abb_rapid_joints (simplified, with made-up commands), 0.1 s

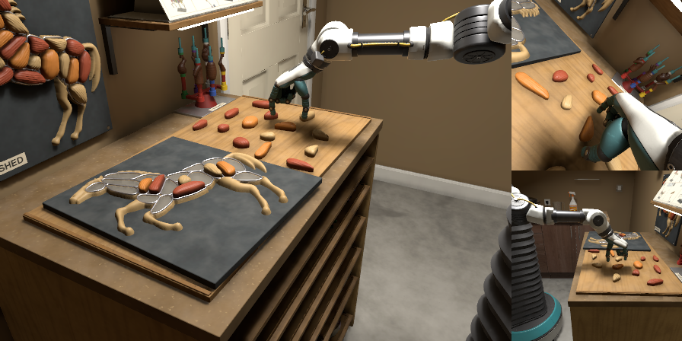R joints 9 54 69 50 -49 4, 438 -641 64, 0 0 -100, 94 -34 0, 48, tips 15 4 125, 15 90 125, 6 44 75, -10 40 66, -22 39 59. Torso joints 443. Base. Camera 540 439 471, -1 -88 -47, -100 2 -1
MoveAbsJ [8.8,53.6,69.5,50.2,-49.3,4.4], v10, fine, tool0;
g_MoveTo 48.1;
Set_thumb [15.3,3.7,124.6];
Set_index [14.8,89.8,125.3];
Set_middle [5.9,43.9,74.5];
Set_ring [-10.2,40.3,66.1];
Set_little [-21.6,39.4,59.5];
Set_torso [443.0];
Set_base [0.0,0.0,0.0];

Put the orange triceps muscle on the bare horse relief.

MoveAbsJ [13.7,52.8,63.2,57.3,-50.1,-11.0], v300, fine, tool0;
g_MoveTo 47.9;
Set_thumb [15.3,3.9,124.6];
Set_index [14.6,90.0,125.2];
Set_middle [5.9,43.9,74.6];
Set_ring [-10.2,40.4,65.7];
Set_little [-21.3,39.4,59.5];
Set_base [-0.1,0.0,0.0];
